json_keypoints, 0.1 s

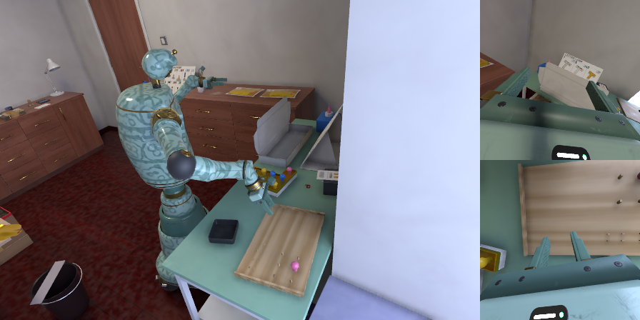R 379 -501 96, 37 -22 -90, -52 -85 0, 40. L 462 409 397, 89 -44 -7, -44 -90 7, 110. Base. Camera 81 -1339 882, 20 83 -52, 95 -30 -13
{"right": {"points": [335.0, -474.0, 204.1, 394.8, -474.9, 95.8, 363.4, -526.4, 95.6]}, "left": {"points": [354.6, 462.0, 405.1, 433.7, 350.8, 401.5, 490.4, 467.4, 391.8]}, "base": [0.0, 0.0, 0.000]}

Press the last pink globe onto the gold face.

{"right": {"points": [321.8, -521.5, 202.2, 384.8, -530.2, 96.1, 349.5, -579.0, 96.2]}, "left": {"points": [354.8, 462.0, 405.0, 433.9, 350.9, 401.3, 490.5, 467.5, 391.6]}, "base": [0.0, -0.1, 0.000]}
